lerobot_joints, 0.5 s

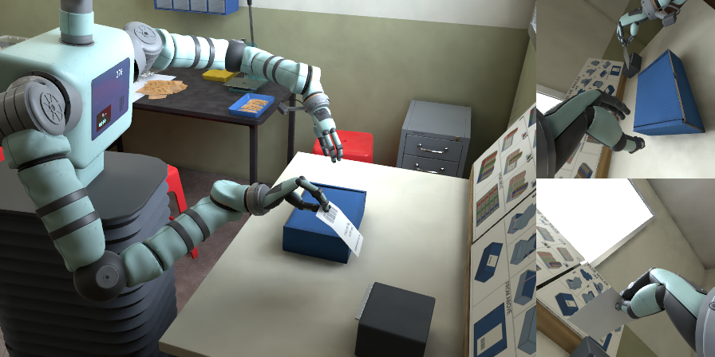R joints 32 23 -41 105 -46 -76 101, 583 -133 949, 90 -21 -37, 37 -7 93, 0, tips 12 36 103, 18 42 105, 4 43 105. L joints 61 62 -51 98 96 -48 -12, 580 167 922, 28 -7 -96, -43 88 -20, 44, tips 12 -10 105, 17 -67 106, 4 -67 105. Torso joints 221. Base. Camera 608 -988 1462, -14 87 -47, 99 16 2
{"right_j1.pos": 31.5, "right_j2.pos": 22.8, "right_j3.pos": -40.7, "right_j4.pos": 105.1, "right_j5.pos": -46.0, "right_j6.pos": -76.0, "right_j7.pos": 101.4, "right_grip.pos": 0, "right_thumb_x.pos": 12.5, "right_thumb_y.pos": 35.9, "right_thumb_z.pos": 103.4, "right_index_x.pos": 17.7, "right_index_y.pos": 41.6, "right_index_z.pos": 105.3, "right_middle_x.pos": 4.0, "right_middle_y.pos": 43.4, "right_middle_z.pos": 104.7, "left_j1.pos": 60.9, "left_j2.pos": 62.3, "left_j3.pos": -50.8, "left_j4.pos": 98.0, "left_j5.pos": 96.5, "left_j6.pos": -48.4, "left_j7.pos": -11.8, "left_grip.pos": 54, "left_thumb_x.pos": 12.5, "left_thumb_y.pos": -10.5, "left_thumb_z.pos": 105.0, "left_index_x.pos": 17.5, "left_index_y.pos": -66.8, "left_index_z.pos": 105.6, "left_middle_x.pos": 3.5, "left_middle_y.pos": -67.0, "left_middle_z.pos": 105.5, "t1.pos": 220.7, "forward.pos": 0.0, "left.pos": 0.0, "turn_left.pos": 0.0}

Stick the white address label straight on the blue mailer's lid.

{"right_j1.pos": 35.1, "right_j2.pos": 10.6, "right_j3.pos": -46.1, "right_j4.pos": 98.3, "right_j5.pos": -50.1, "right_j6.pos": -81.7, "right_j7.pos": 100.5, "right_grip.pos": 0, "right_thumb_x.pos": 17.5, "right_thumb_y.pos": 69.1, "right_thumb_z.pos": 82.4, "right_index_x.pos": 14.7, "right_index_y.pos": 15.3, "right_index_z.pos": 88.6, "right_middle_x.pos": 4.2, "right_middle_y.pos": 31.0, "right_middle_z.pos": 97.5, "left_j1.pos": 69.5, "left_j2.pos": 48.2, "left_j3.pos": -51.0, "left_j4.pos": 78.8, "left_j5.pos": 111.8, "left_j6.pos": -61.6, "left_j7.pos": -40.2, "left_grip.pos": 53, "left_thumb_x.pos": 12.5, "left_thumb_y.pos": -11.8, "left_thumb_z.pos": 105.0, "left_index_x.pos": 17.5, "left_index_y.pos": -66.7, "left_index_z.pos": 104.6, "left_middle_x.pos": 3.6, "left_middle_y.pos": -66.8, "left_middle_z.pos": 105.7, "t1.pos": 221.1, "forward.pos": 0.0, "left.pos": -0.1, "turn_left.pos": 0.0}
